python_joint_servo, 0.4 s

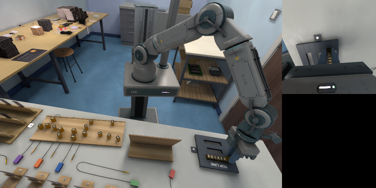R joints -42 47 -12 87 2 39 -46, 580 323 847, 18 -2 -98, 96 -20 18, 16. Torso joints 495. Base. Camera 793 -91 1381, -74 8 -66, 6 100 6
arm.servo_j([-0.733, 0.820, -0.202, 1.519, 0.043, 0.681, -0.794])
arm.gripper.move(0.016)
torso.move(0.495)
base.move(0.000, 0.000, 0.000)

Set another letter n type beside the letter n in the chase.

arm.servo_j([-0.678, 0.852, -0.154, 1.457, 0.073, 0.766, -0.836])
arm.gripper.move(0.000)
